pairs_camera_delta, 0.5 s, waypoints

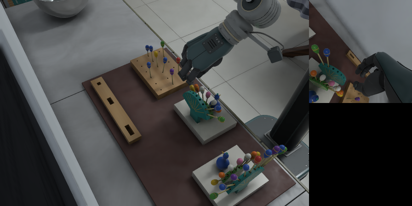R 103 -68 724, -19 40 90, -84 41 -36, 16, tips 15 31 125, 24 62 125, 6 62 125, -10 41 66, -22 39 59. Base. Camera 1585, 0 -62 -79

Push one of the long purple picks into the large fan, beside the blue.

position x=-11 y=-62 z=+108 rotation rx=-15.2 ry=+10.2 rz=-7.0 grip=+1 thumb thumb_x=+0 thumb_y=+0 thumb_z=+0 index index_x=+0 index_y=+0 index_z=+0 middle middle_x=+0 middle_y=+0 middle_z=+1 ring ring_x=+0 ring_y=+0 ring_z=+0 little little_x=+0 little_y=+0 little_z=+0
